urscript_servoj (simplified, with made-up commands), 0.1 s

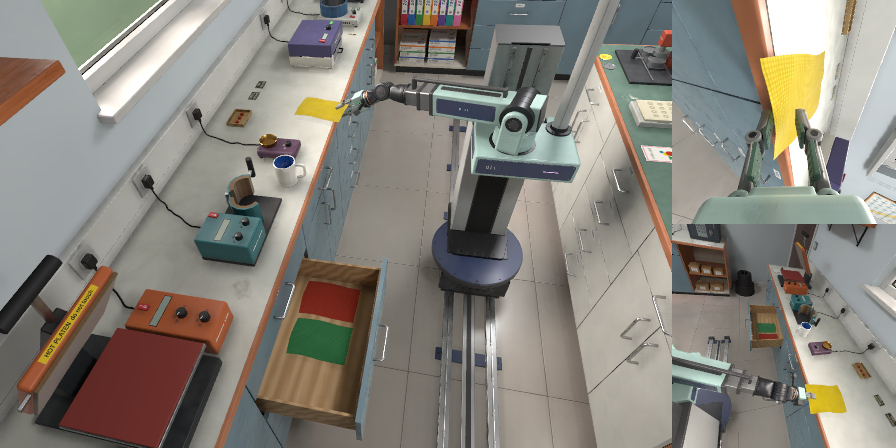R joints 110 83 34 34 21 -28 -115, -159 -683 877, -13 -84 -53, -8 -53 85, 29. Torso joints 569. Base. Camera 1394 -319 1921, -64 -18 -75, -20 98 -6
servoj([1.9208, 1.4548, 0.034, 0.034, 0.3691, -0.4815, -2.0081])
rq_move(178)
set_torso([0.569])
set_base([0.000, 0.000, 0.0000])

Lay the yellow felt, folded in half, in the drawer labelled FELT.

servoj([1.9205, 1.4553, 0.034, 0.034, 0.3699, -0.4828, -2.0099])
rq_move(210)
